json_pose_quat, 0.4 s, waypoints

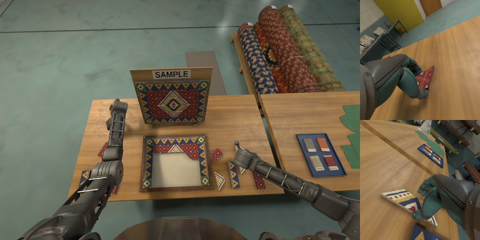R 270 -400 842, 0 0 -100, 3 -100 0, 56, tips 15 11 124, 24 82 125, 7 82 126, -10 40 66. L 491 441 816, 0 0 -100, 52 -85 0, 48, tips 15 -15 125, 23 -78 126, 6 -78 125, -10 -40 66. Base. Head 0 69. Camera 216 0 1628, 36 0 -93, 0 -100 0
{"right": {"position": [0.270, -0.400, 0.842], "rotation": [0.001, -1.000, -0.016, -0.001], "gripper": 0.056, "thumb": [0.015, 0.011, 0.124], "index": [0.024, 0.082, 0.125], "middle": [0.007, 0.082, 0.126], "ring": [-0.010, 0.040, 0.066]}, "left": {"position": [0.491, 0.441, 0.816], "rotation": [0.001, 0.962, 0.273, -0.001], "gripper": 0.048, "thumb": [0.015, -0.015, 0.125], "index": [0.023, -0.078, 0.126], "middle": [0.006, -0.078, 0.125], "ring": [-0.010, -0.040, 0.066]}, "base": [0.000, 0.000, 0.000], "head": [-0.002, 1.199]}

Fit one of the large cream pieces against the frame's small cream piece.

{"right": {"position": [0.269, -0.400, 0.842], "rotation": [-0.002, -1.000, -0.018, -0.003], "middle": [0.007, 0.083, 0.126], "ring": [-0.010, 0.041, 0.066]}, "left": {"position": [0.491, 0.441, 0.823], "rotation": [0.003, 0.963, 0.271, 0.000], "gripper": 0.030, "thumb": [0.016, -0.031, 0.123], "index": [0.023, -0.069, 0.124], "middle": [0.006, -0.070, 0.124], "ring": [-0.010, -0.040, 0.063]}, "head": [-0.009, 1.199]}
